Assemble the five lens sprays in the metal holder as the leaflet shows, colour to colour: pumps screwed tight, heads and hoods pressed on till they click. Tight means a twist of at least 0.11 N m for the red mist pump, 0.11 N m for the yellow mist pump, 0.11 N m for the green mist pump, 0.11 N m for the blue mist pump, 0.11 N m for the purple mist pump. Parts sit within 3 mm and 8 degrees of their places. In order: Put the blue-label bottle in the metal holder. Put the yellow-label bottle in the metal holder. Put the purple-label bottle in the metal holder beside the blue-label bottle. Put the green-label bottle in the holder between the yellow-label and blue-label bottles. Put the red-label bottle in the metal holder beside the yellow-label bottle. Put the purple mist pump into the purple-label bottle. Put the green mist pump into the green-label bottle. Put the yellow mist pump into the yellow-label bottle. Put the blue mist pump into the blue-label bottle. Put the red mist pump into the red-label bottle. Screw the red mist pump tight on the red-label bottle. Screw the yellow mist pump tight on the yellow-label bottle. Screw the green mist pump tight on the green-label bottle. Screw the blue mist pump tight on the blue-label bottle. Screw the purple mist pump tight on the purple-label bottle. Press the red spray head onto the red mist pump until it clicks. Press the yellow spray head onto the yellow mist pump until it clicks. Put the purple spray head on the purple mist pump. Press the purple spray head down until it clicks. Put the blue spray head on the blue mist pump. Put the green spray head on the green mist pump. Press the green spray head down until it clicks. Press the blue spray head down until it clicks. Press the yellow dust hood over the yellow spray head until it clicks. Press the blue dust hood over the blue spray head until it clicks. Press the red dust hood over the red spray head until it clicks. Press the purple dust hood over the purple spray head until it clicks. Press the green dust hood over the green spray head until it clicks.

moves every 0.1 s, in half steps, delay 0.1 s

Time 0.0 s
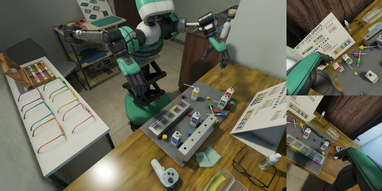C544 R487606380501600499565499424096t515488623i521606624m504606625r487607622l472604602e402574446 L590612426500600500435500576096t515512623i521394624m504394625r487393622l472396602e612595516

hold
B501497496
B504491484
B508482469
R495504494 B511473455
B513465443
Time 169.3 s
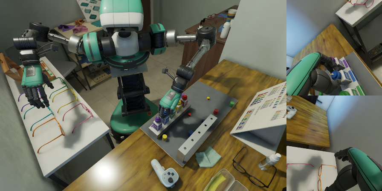C544 R391606365500600499523499403096t515488623i521606624m504606625r487607622l472604602e346574463 L521644366501600499578500563019t515470624i524437626m506437625r490457556l478458551e584590452

L501502498502608501500t501480494i498511497m500508497e454526428
L501502498503612500500t502477492i498513496m500510496
L501502498503612500500
L498502499503612500500t501479493e412508417
L498502499501614498500m500509497
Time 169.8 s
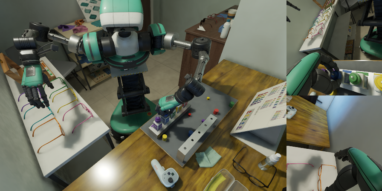C544 R391606365500600499523499403096t515488623i521606624m504606625r487607622l472604602e346574463 L521644366499600498596500472019t515470624i524437625m506437625r490457556l478458551e571597434

L500502500502594497500
L500500500502550497500t501480493i498512496
hold
Lt501481494m500508497
L500500500501500498500t501487497i498508498m500505498
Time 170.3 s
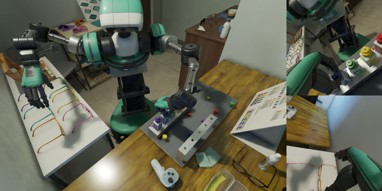C544 R391606365500600499523499403096t515488623i521606624m504606625r487607622l472604602e346574463 L521644366499600499561500421019t515470624i524437625m506437625r490457556l478458551e557598423

L500500500t501488497
hold
Lt500493498i499504499m500503499
Lt500499500i500501500m500501500
Lt500501500i500499500m500499500
Lt500501500i500498500m500498500
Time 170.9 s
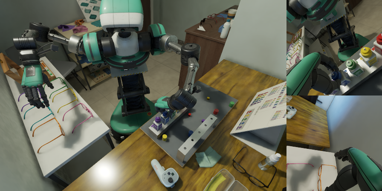C544 R391606365500600499523499403096t515488623i521606624m504606625r487607622l472604602e346574463 L521644366499600499561500421021t515472624i524436626m506436625r490457556l478458551e556598423

Lt500501500i500498500m500498500
Lt500502500i500497500m500497500
L500500500t500504500i500495500m500495500r500501502l500501501
Lt500503500m500496500r500502506l501502505
Lm500498500r500501504l500501503
Lr501502504l501502503
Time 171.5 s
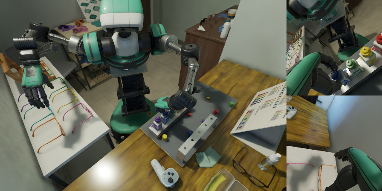C544 R391606365500600499523499403096t515488623i521606624m504606625r487607622l472604602e346574463 L521645366499600499561500421032t515476624i524430626m506430625r490459560l478460554e556598423

L500500500500496500500r500501505l501502503
L500500500500490500500
L502500501500466500500r500499503e530494520
L502500501500424500500l500500501
L503498502499392502500r500500501e591494568
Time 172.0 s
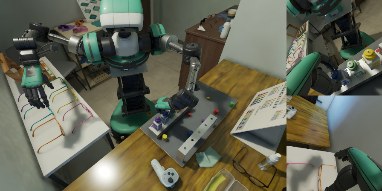C544 R391606365500600499523499403096t515488623i521606624m504606625r487607622l472604602e346574463 L521645366500600499574499433032t515476624i524429626m506430625r490460565l479462558e559597424

L502498504499380502500l500499501
L500496503499380502500e583482589
L499498502499380502500l500499501
L499496502499384502500
L498496503498396503500e535462566
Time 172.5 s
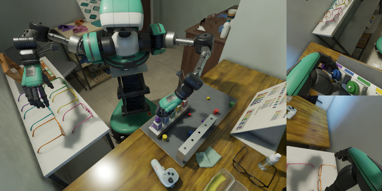C544 R391606365500600499523499403096t515488623i521606624m504606625r487607622l472604602e346574463 L521645366501600500595499532032t515476624i524429626m506430625r490460566l478461559e579594444

L498496503496406502500
L499498502497412500500e502444531
L499498502499416502500
L496498502499418502500e488470499
L496500502500410500500e490504480
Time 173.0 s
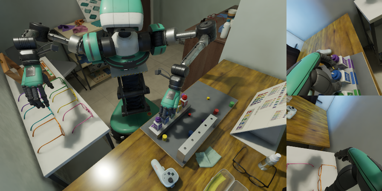C544 R391606365500600499523499403096t515488623i521606624m504606625r487607622l472604602e346574463 L521645367499600500541500591032t515476624i524429626m506430625r490460566l478461559e583582454

L498498499500402500500
L500498497500392500500
L498498499501386498500
L498498499501380498500
L498498499501378498500e414484418
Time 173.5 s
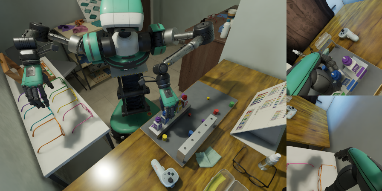C544 R391606365500600499523499403096t515488623i521606624m504606625r487607622l472604602e346574463 L521645367498600500451499587032t515476624i524429626m506430625r490460566l478461559e576580445

L498500499502380497500e406482425
L498500499502380497500e406492432
L497498500503380500500e413502443
L499500502503380500500e413500453
L499498502503406500500
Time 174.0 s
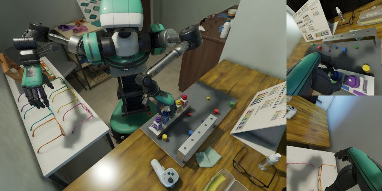C544 R391606365500600499523499403096t515488623i521606624m504606625r487607622l472604602e346574463 L520645366498600499400498497032t515476624i524429626m506430625r490460566l478461559e555577427

L499498502503452500500e465502484
L499500502502486501500
hold
L499500502
L499500502501498498500t500495500i500507499m500505500
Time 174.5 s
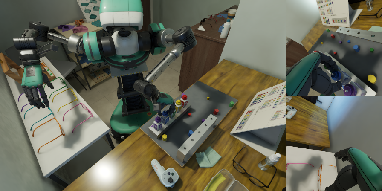C544 R391606365500600499523499403096t515488623i521606624m504606625r487607622l472604602e346573463 L520645366498600499406498465032t515476624i524429626m506430625r490460566l478461559e546577423

L499500502501492498500
L499500502500490500500t500495500i500506500m500505500
Lt500495500i500504500m500505500
L499500502500524500500t501487496i499505498m500505498r500500499l501500499
L499502502500568500500t503474491i498511496m499511495r500500497l501500497
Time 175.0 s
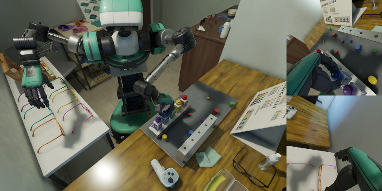C544 R391606365500600499523499403096t515488623i521606624m504606625r487607622l472604602e346573463 L520645366499600500408499462021t515472625i524436626m506436626r490460566l478461559e545578423

L500500503500600500500t503470488i498514495m499513494e548470536
L500500503500610500500t502473489r500500497l501500497
L500500503500612500500t502473489i497516495m500514494r500500497e569478554
L500500503500612500500t502474490i497515495l500500498
L500500503500612500500t502475490r500500497l500500498
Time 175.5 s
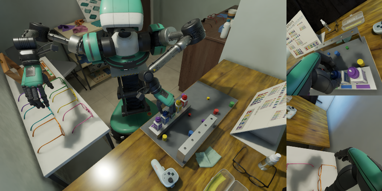C544 R391606365500600499523499403096t515488623i521606624m504606625r487607622l472604602e346574463 L520645367499600501413499550018t516469624i524436625m506436625r490460561l479461555e558572432

L502500501499610502500t501477491i498514495m500512495l500500498e580512570
L502500501499610502500t501478492i498513496r500499497l500499498
L502500501499612502500t501480493i498512496m500511496l500499498
L502500501499606502500m500510496e557538557
L503500500499596502500t501481493r500499499l500499499
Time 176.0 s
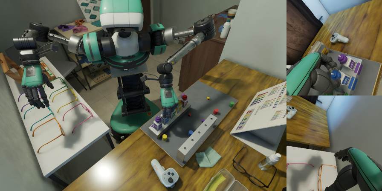C544 R391606365500600499523499403096t515488623i521606624m504606625r487607622l472604602e346574463 L520645367500600500496500600019t516469624i524436625m506436625r490459558l479460552e577577449

L504500498499588502500t500481494i498511497
L504500498500584503500r500499499l500499499
L504500498502582501500t501480493i498512496r499499499
L503502500502586501500
L501502498502592501500i498510496r499498499
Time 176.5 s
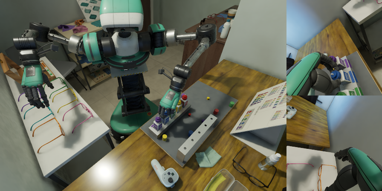C544 R391606365500600499523499403096t515488623i521606624m504606625r487607622l472604602e346574463 L521645367501600500568500573019t515470624i525437625m506436625r490458556l478458551e584586454

L501502498502600501500
L501502498502606501500e460530433
L501502498502610501500t502478493i497512497m499511496
L500502497502612501500t502477491i497513496m499512495
L498502499502612501500t502476491e418510419
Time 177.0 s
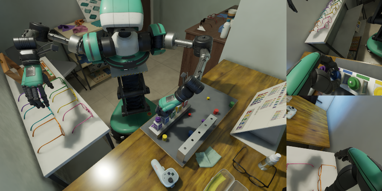C544 R391606365500600499523499403096t515488623i521606624m504606625r487607622l472604602e346574463 L521645366500600499599500489019t515470624i524436625m506436625r489457556l478458551e577595440

L498502499501612498500t502477492
L498500499501606498500t502478492m500511496
L498500499501568498500
L500500500501526498500
L502500501t501479493i498512496m501510496
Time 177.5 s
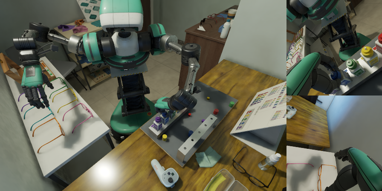C544 R391606365500600499523499403096t515488623i521606624m504606625r487607622l472604602e346574463 L520645366498600499562500421018t515470624i524436625m505436625r489457556l478458551e557598423

hold
Lt501480493
Lt500482494i498510497m500509497
Lt500492498i499505499m500504499
Lt501500500i500499500m499500500
Lt500501500m500499500
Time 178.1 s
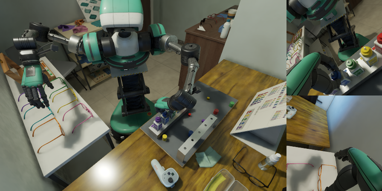C544 R391606365500600499523499403096t515488623i521606624m504606625r487607622l472604602e346574463 L521645366499600499561500421020t515471624i524436625m507436625r489457556l478458551e556598423

Lt500501500i500498500m500498500
Lt500501500i500498500m500498500
Lt500503500i500496500m500496500
Lt500505500i500496500m500496500r500502504l500502504
Lt500504500r500501503l500501503
Lt500502500r500502506l501502506
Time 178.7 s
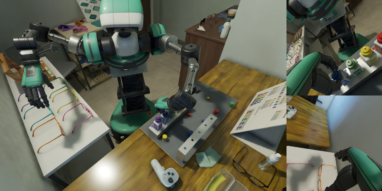C544 R391606365500600499523499403096t515488623i521606624m504606625r487607622l472604602e346574463 L521645366499600499561500421031t515476624i524430625m506430625r490458558l478460553e556598423

Lr500501504l501500503
L500500500500496500500r500500504l500500503
L502500501500486500500r500500502l500500502
L502500501500454500500r500500502e539494524
L502500501500416500500r500500502l501500501
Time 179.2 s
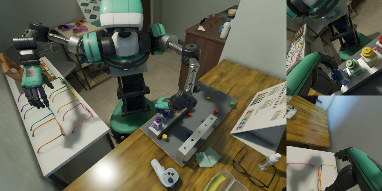C544 R391606365500600499523499403096t515488623i521606624m504606625r487607622l472604602e346574463 L521645366499600499567500426032t515477624i524430625m506430625r490459564l478460558e557598423

L503498502500390500500r500500502l501500501e590492570
L502498504500382500500r500501501
L500496503499382502500e578482586
L499496502497382500500
L499496502497390500500
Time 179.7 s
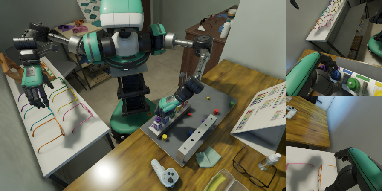C544 R391606365500600499523499403096t515488623i521606624m504606625r487607622l472604602e346574463 L521645366501600500599499515033t515477624i524430625m506430625r490460566l479461559e577595440

L498498503498400503500e529456559
L499498502498408503500
L499498502499414502500
L498500503500416500500
L496500502500414500500e491480496
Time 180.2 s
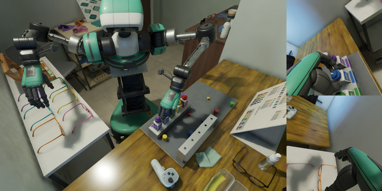C544 R391606365500600499523499403096t515488623i521606624m504606625r487607622l472604602e346574463 L521645367500600500553500585033t515477624i524430625m506430625r490460566l479461559e583585454

L497498500498410499500e496514482
L498498499498404499500e488522463
L500498497500394500500
L500498497501386498500
L498500499501382498500e427478421
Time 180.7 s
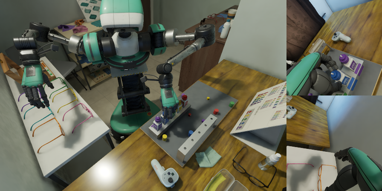C544 R391606365500600499523499403096t515488623i521606624m504606625r487607622l472604602e346574463 L521645367498600500469499595033t515477624i524430625m506430625r490460566l479461559e580584448

L497500500501382498500e411474421
L498498499501382498500e409480427
L500500500502382497500
Re500498500 L499500502504382498500e409490445
L499500502504388498500e406474459
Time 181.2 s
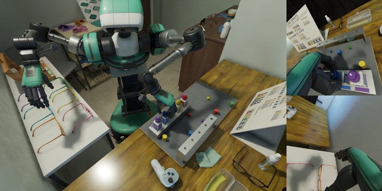C544 R391606365500600499523499403096t515488623i521606624m504606625r487607622l472604602e346574463 L520646366498600499402499520033t515477624i524430625m506430625r490460566l479461559e560580429

L497494500501424498500e432476477
hold
L499502502502494501500
hold
L502500501t500498500i500502500m500503500
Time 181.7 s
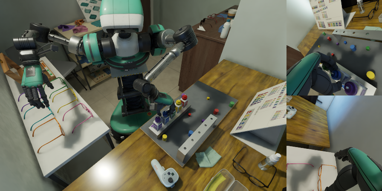C544 R391606365500600499523499403096t515488623i521606624m504606625r487607622l472604602e346575463 L520645366499600499403499476033t515477624i524430625m506430625r490460566l479461559e547576424

L500498500500494500500t500495500i500505500m500505500
L501498498502490501500i500505500m500505500
L503498500502492501500t500496500i500505500m500505500
L502498501500502500500t500496500i500504500m500504500
L502498501500542500500t500494498i499503499m500503498
